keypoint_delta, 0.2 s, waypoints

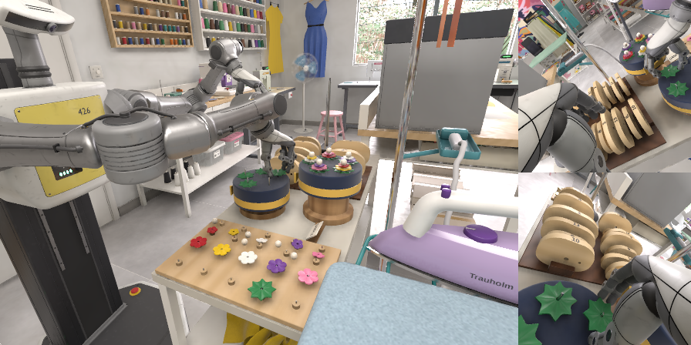R 42 329 801, -1 100 0, 80 1 60, 47, tips 13 18 134, 26 81 135, 7 82 136, -11 46 61. L -40 183 1060, 0 100 0, -93 0 37, 104, tips 9 10 133, 25 -112 135, 6 -113 135, -11 -113 131. Base. Camera 452, -2 38 92, 100 5 0

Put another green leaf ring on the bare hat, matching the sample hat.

R500505500511500509487500491t497513498i500494499m499492498r500500500 L500500500500500500500500500 B500500500
